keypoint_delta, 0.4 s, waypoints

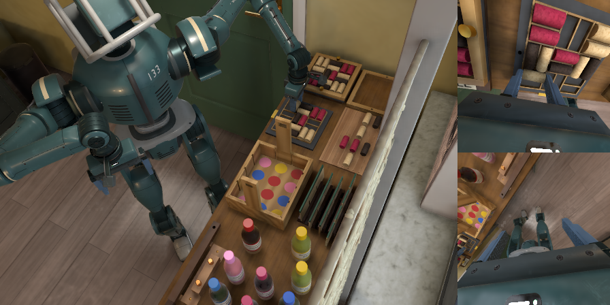R -376 869 526, 0 100 0, -91 0 -42, 110. L 91 1181 988, -4 100 -5, -49 -7 -87, 44. Base. Camera 1221, -11 82 55, 99 13 0

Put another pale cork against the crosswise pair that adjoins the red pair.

R500500500 L500503499493500489507500515 B500500500
